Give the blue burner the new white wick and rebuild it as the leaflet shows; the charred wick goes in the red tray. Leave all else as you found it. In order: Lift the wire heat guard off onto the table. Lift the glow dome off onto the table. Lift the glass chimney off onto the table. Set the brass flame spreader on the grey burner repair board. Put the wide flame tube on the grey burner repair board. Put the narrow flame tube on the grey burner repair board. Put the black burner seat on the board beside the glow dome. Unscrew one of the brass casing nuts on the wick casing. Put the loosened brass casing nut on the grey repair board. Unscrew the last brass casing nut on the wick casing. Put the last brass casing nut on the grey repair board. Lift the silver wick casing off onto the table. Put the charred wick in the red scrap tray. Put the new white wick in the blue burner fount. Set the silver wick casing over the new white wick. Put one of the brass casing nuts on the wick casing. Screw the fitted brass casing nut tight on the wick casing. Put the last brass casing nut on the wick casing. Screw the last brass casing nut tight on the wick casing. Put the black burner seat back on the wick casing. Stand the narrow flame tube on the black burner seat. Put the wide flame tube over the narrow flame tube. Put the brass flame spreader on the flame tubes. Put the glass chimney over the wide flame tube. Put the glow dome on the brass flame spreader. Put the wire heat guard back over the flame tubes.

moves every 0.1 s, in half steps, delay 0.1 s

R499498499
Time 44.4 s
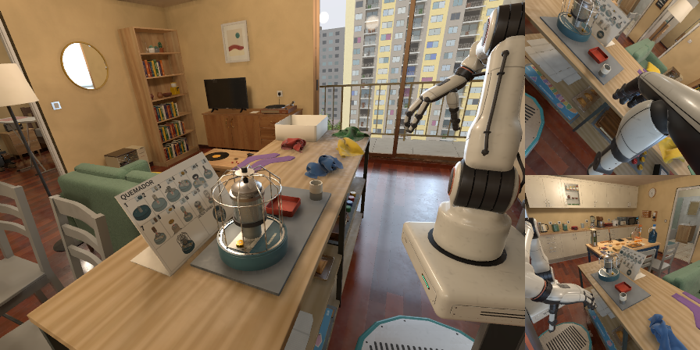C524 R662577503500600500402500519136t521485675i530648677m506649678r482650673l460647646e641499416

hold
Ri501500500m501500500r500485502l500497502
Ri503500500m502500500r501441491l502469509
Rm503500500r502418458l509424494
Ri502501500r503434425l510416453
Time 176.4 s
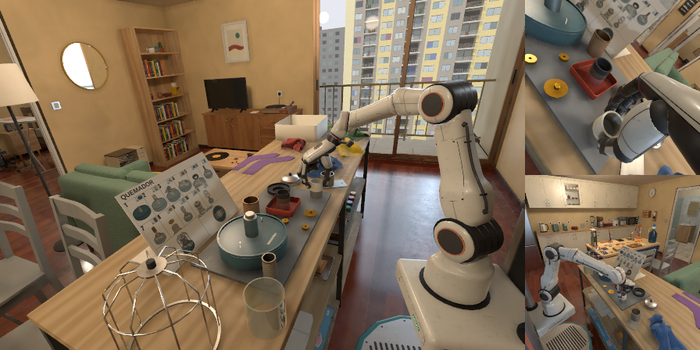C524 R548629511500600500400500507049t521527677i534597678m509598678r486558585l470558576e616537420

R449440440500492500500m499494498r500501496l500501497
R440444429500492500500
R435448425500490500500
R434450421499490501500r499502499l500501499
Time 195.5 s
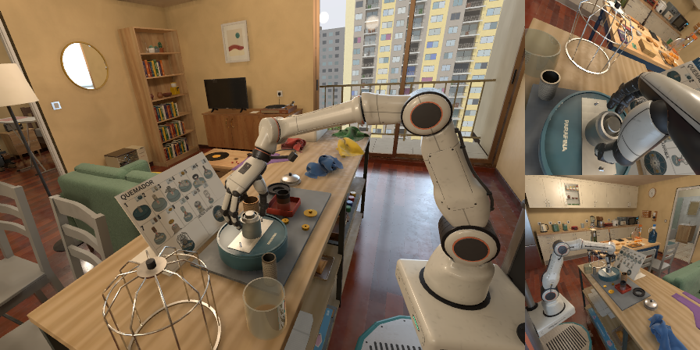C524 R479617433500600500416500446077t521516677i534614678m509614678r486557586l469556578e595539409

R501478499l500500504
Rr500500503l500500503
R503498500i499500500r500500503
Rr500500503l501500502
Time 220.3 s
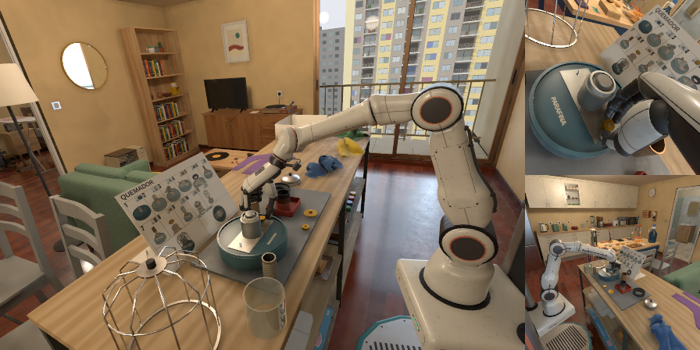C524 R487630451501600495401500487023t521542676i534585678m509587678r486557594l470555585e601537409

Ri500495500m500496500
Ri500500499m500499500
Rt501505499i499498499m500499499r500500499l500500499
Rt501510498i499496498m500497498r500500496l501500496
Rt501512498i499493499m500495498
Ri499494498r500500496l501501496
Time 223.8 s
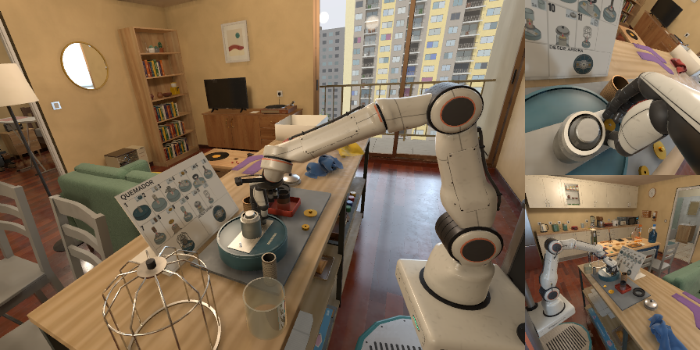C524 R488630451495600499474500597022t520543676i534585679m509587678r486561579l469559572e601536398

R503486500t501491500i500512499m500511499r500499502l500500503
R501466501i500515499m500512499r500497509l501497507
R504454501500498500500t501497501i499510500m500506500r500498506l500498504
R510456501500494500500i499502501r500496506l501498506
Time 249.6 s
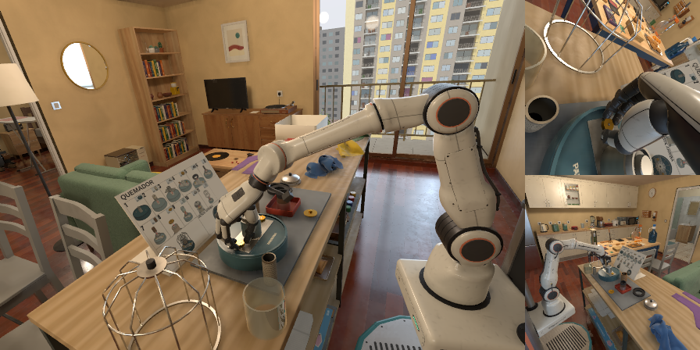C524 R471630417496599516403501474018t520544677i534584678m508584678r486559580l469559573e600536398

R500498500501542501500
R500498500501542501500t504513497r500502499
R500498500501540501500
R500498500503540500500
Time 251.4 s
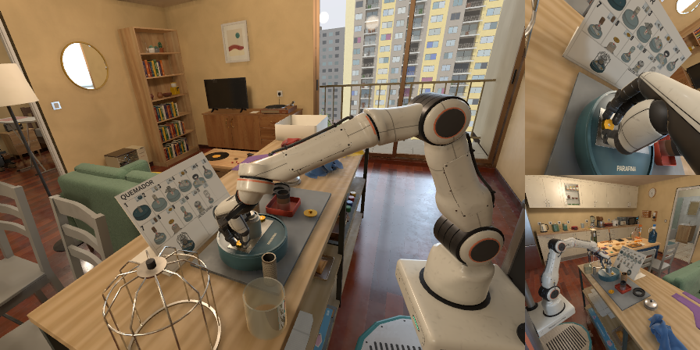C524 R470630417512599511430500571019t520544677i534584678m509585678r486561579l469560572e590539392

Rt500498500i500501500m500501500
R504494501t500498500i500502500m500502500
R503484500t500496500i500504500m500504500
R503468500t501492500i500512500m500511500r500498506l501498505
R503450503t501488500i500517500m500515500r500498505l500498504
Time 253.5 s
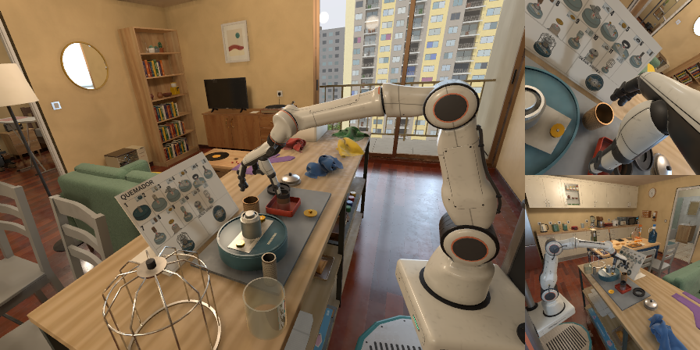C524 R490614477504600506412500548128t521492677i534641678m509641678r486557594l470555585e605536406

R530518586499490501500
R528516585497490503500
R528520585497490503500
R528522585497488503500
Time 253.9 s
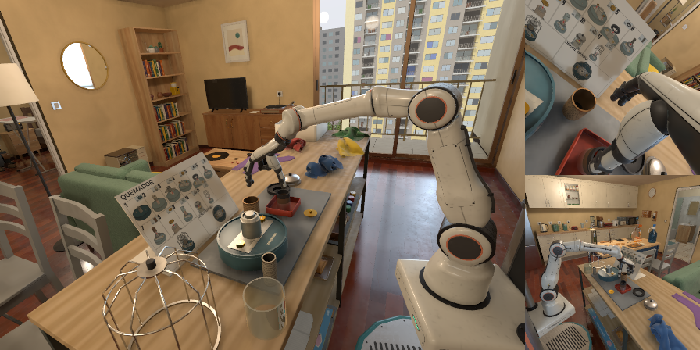C524 R496619496502600504409501541128t521492677i534641678m509641678r486557594l470555585e601538415

R528526585499488501500
R528530582499490501500
R527534578497490503500
R527536578497490503500
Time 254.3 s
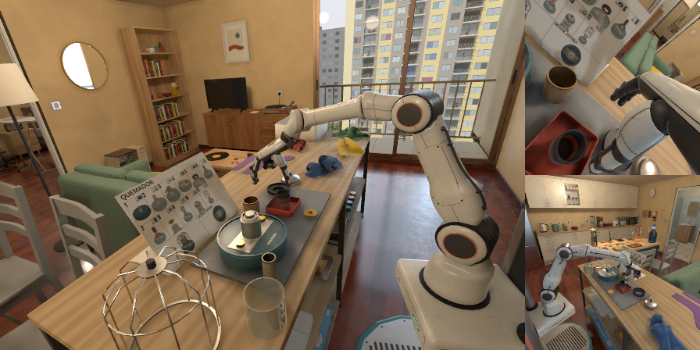C524 R501625514501600502405500532128t521492677i534641678m509641678r486557594l470555585e598544427

R525540577497492500500
R523540567497492500500
R521536557499494501500
R515524540500496503500
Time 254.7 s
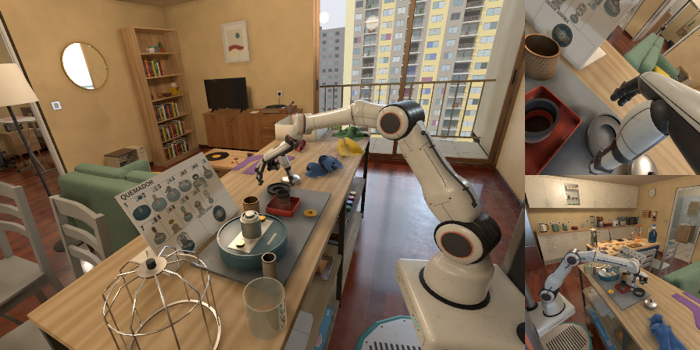C524 R506634529501600500403501526128t521492677i534641678m509641678r486557594l470555585e595552440

R510514525
R506506511501498501500
hold
hold
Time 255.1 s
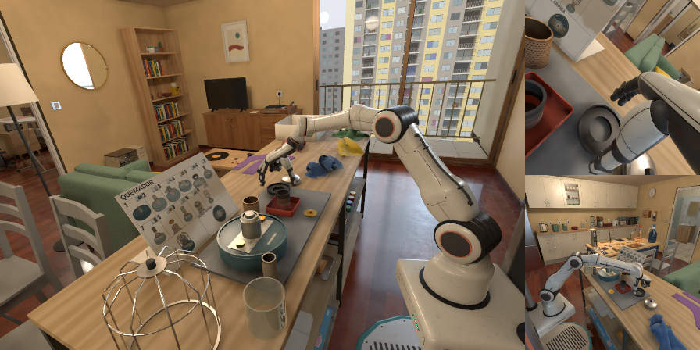C524 R507637532500600500403500524128t521492677i534641678m509641678r486557594l470555585e595555443

hold
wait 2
R500496497
R500496494
hold
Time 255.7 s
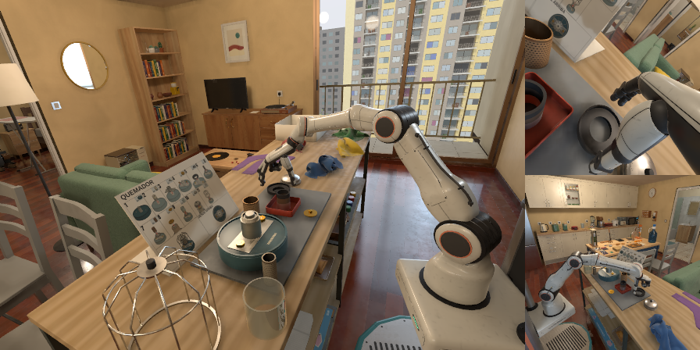C524 R507636532500600500403500524128t521492677i534641678m509641678r486557594l470555585e595555443

hold
hold
R501504499t500502500i500498500m500498500
R503512497t500504500i500496500m500496500
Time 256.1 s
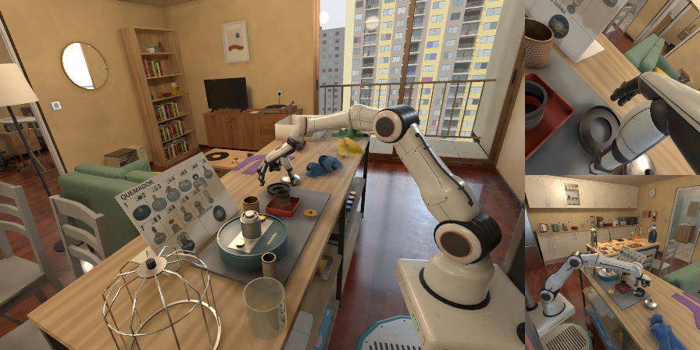C524 R507637532500600500403500524126t521493677i534640678m509640678r486557594l470555585e594555443

R503522497i500496500m500495500
R503528497t500503500i500496500m500495500
R503524497t500503500i500496500m500495500
R501514499500500500500t500503500i500496500m500495500
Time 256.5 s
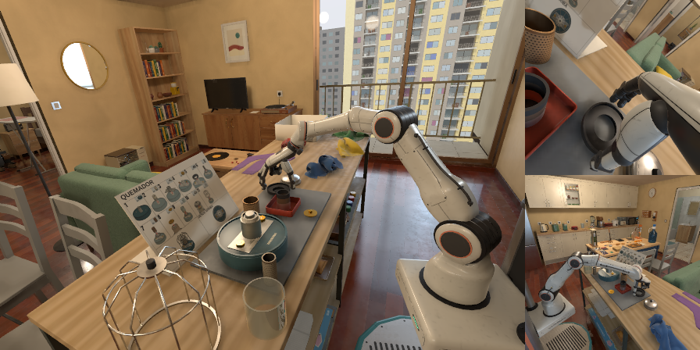C524 R507642532500600500403500524116t521497677i534635678m509635678r486557594l470555585e594555443

Rt500503500i500497500m500495500
R501500499t500503500i500496500m500495500
R503498497t500498500m500495500
Ri500496500m501500500
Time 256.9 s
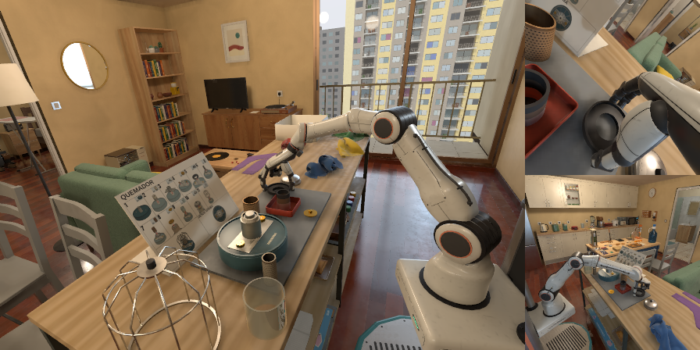C524 R507643532500600500403500524108t521499677i533629678m509628678r486557594l470555585e594556444

Ri500496500
Rt500499500i500496500m500501500
Rt500502500i500501500m500498500
Rt501507501i500499500m500496500r500500497l500500497
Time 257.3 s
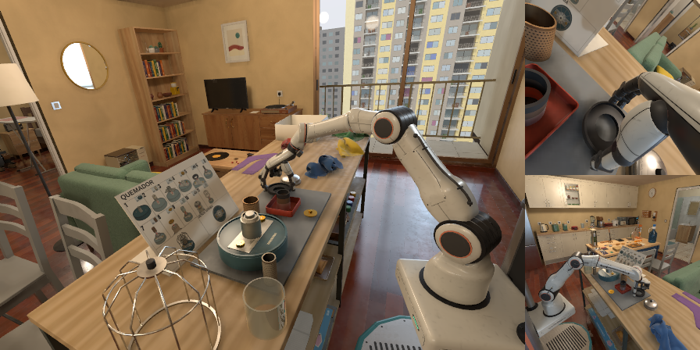C524 R507643532500600500403500524109t521497677i534626678m509629678r486557594l470555585e594556444

R501494499t501512501i500496500m500494499r500500496l501500496
R501478499t500512501m500495499r500500496
R500458494t500512501i500494500m500493499r500500496l501501496
R495434476500498500500r500500496
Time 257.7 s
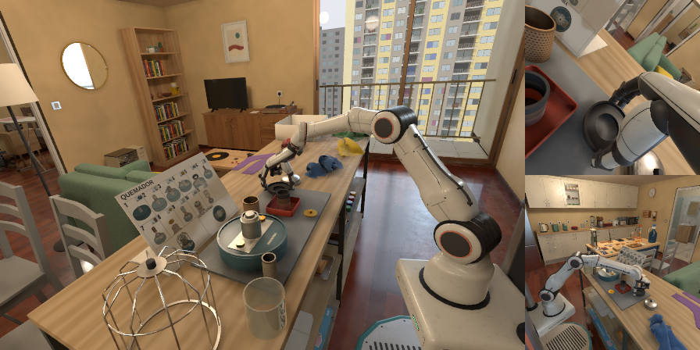C524 R507640532500600500403500524105t521500677i534627678m509627678r486557589l470556580e594555443

R488418454500494500500r500501496l501501497
R482416433500490500500r500501496l500501497
R482424422500488500500
R477438412499486499500r499501496l500501497
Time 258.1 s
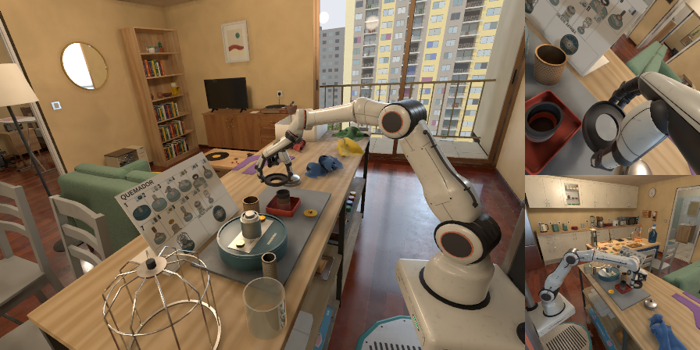C524 R504623519500600500402499518105t521500677i534626678m509626678r486558584l470557576e597548434

R475448405499484499500
R474460398499484499500r499501497l500501498
R473466395499484499500
R472470394499484499500r500502498l500501499
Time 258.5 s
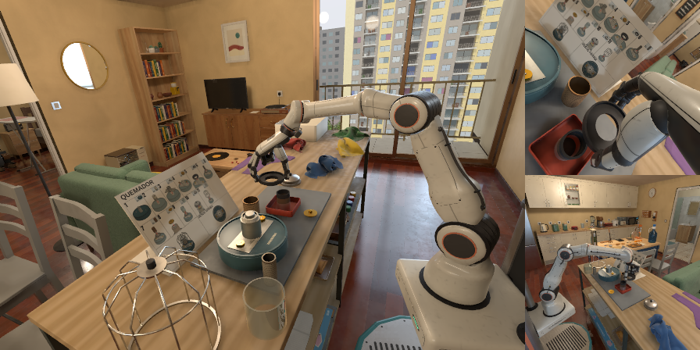C524 R498614498500600501400500507105t521500677i534626678m509626678r486559580l469559573e599542423

R472472394497484500500
R473474395497484500500
R472474397497484500500
R472474397500484500500
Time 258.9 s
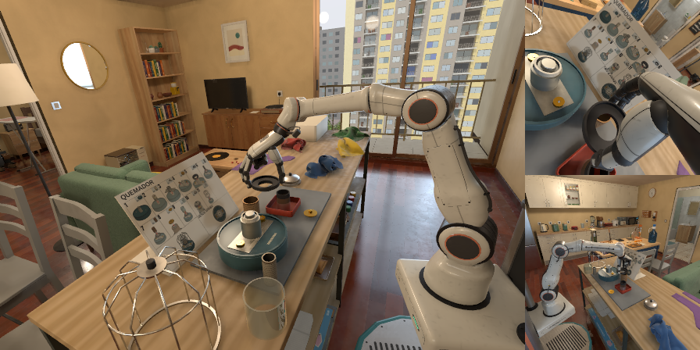C524 R491609476500600500400500495105t521500677i534626678m509626678r486560579l469559572e601538414

R472474394500484500500
R473474395497484500500
R473474395497484500500
R472476397497484500500
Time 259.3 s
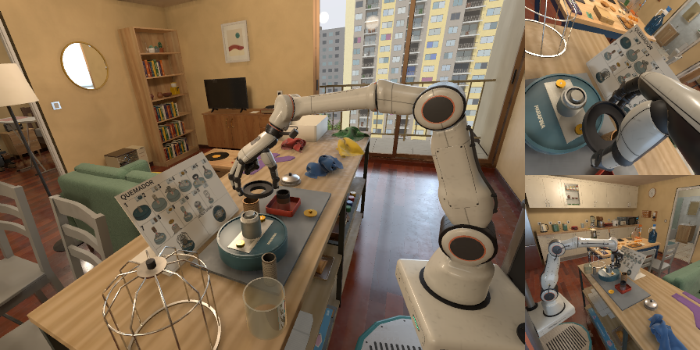C524 R485604453501600501401501483105t521500677i534626678m509626678r486560579l469559572e603536407

R472482399497484500500
R477496418499488501500
R486508438499490501500
R494520468
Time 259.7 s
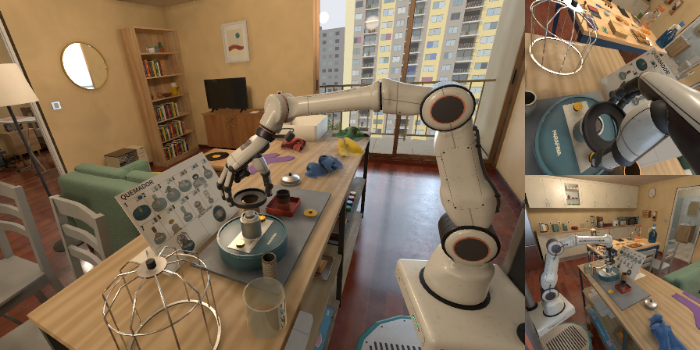C524 R479603435501600501404501473105t521500677i534626678m509626678r486560579l469559572e603536404

R500526492
R503518500
hold
R503498500
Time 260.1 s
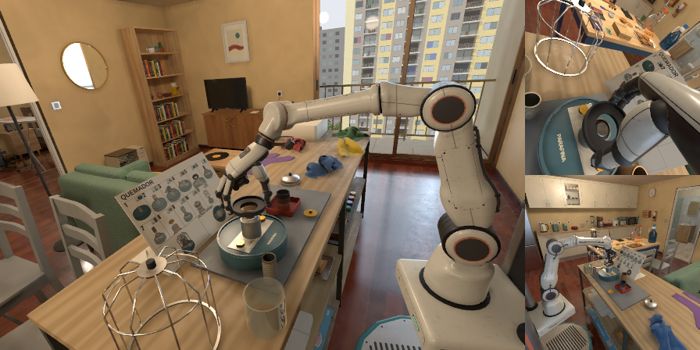C524 R479607433500600500404500473105t521500677i534626678m509626678r486560579l469559572e602536403

hold
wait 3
R503498503
hold
hold
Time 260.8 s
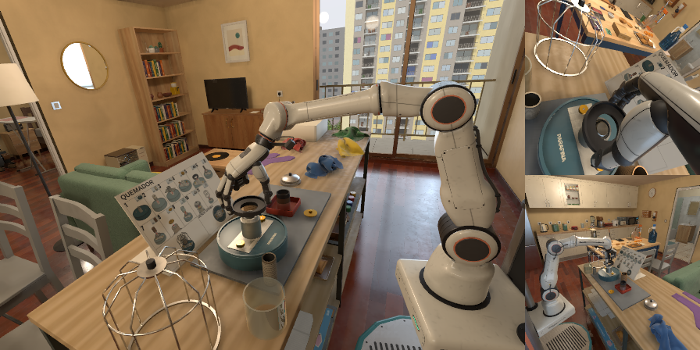C524 R479607434500600500404500473105t521500677i534626678m509626678r486560579l469559572e602536404

hold
R501514499499500499500
R499528499497500497500
R499530499
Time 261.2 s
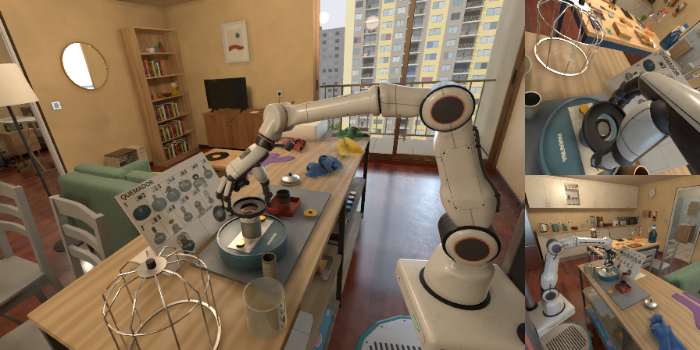C524 R479610434501600499404501473105t521500677i534626678m509626678r486560579l469559572e601536404

R500520500
R503512500500500500500
R503510500
R503510500
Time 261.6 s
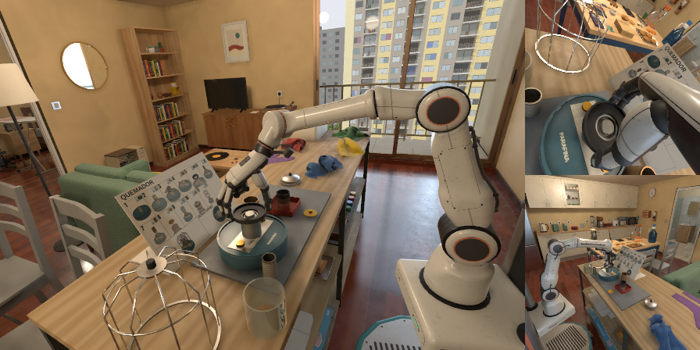C524 R479614434502600499404502473105t521500677i534626678m509626678r486560579l469559572e600536405

R503510500
R503510500
R503508500
hold
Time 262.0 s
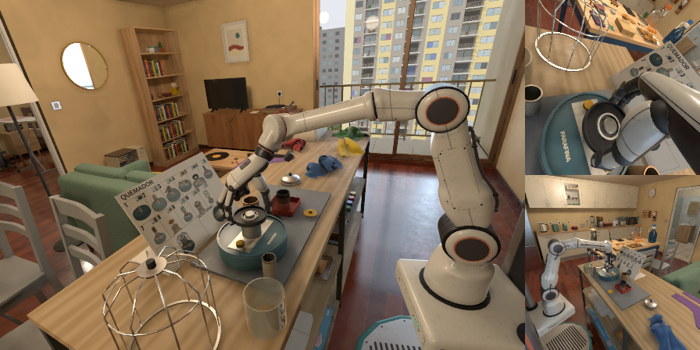C524 R479617434502600499404502473105t521500677i534626678m509626678r486560579l469559572e600537405

hold
Rt500508500i499496500m500495500r500501500
Rt500503500i500499500m500498500
R503498497t500499500i500501500m500501500r500499500
Ri500501500m500502500r500499500
R503496500t500499501i500502500m500502500
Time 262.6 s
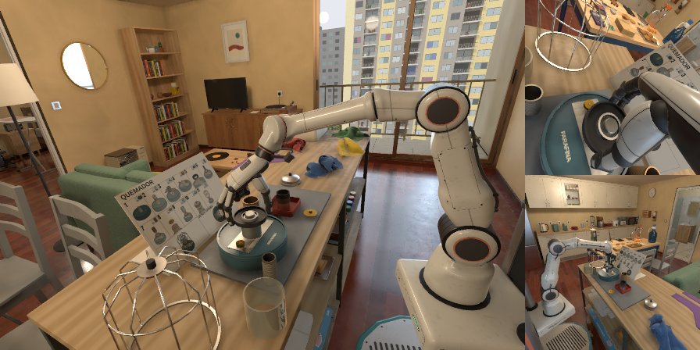C524 R479617433502600499404501473108t521498677i534627678m509628678r486560580l469559573e600536405

R503494500t500498500i500503500m500503500
R503486500t500495500i500507500m500507500r500500502l500499502
R503478500t500493499i500511500m500512500r500497504l500500504
R501474501t500495500i500509500r500498508l500499505
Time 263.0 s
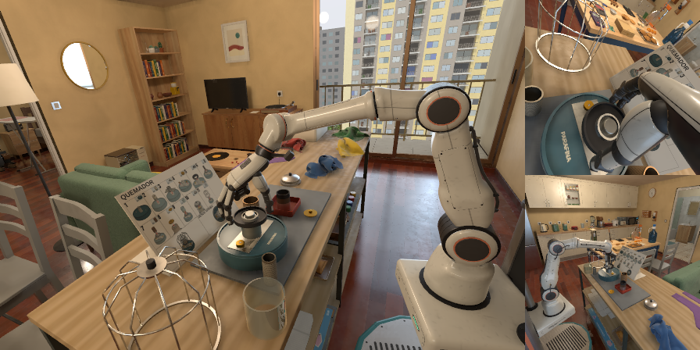C524 R479614433502600499404501473122t521493677i534636678m509636678r486559582l469559575e601536404

R501476501t500499500r500499506l501497507
R501486499t500502500r500500504
R501494499r500500503l501498504
Rr500500503l501500503
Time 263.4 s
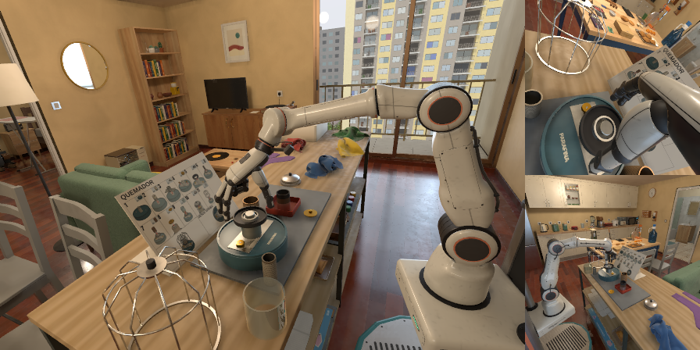C524 R479611433502600499404501473127t521492677i534640678m509641678r486557589l469556582e601536404

Rr500500503
R503498500t500502500i500497500m500497500r499500504l500500502
R504496496t500508500i500491500m500491500
R507494490t500511500i500488500m500487500r500500501
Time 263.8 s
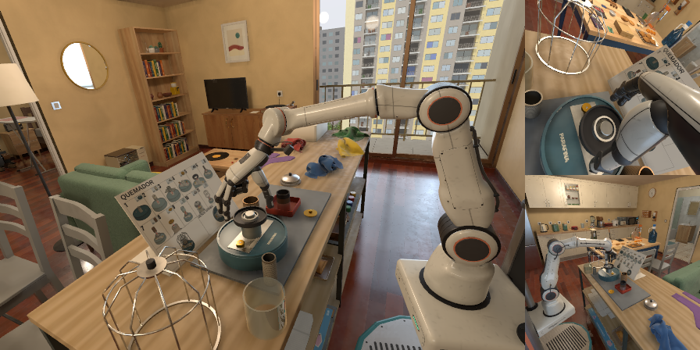C524 R479611433502600499404501473119t521496677i534636678m509637678r486557594l469556585e601536404

R508492483t500511500i500488500m500487500
R510490477t500511500i500488500m500488500
R514488470t500511500i500488500m500488500
R517488464t500510500i500488500m500488500
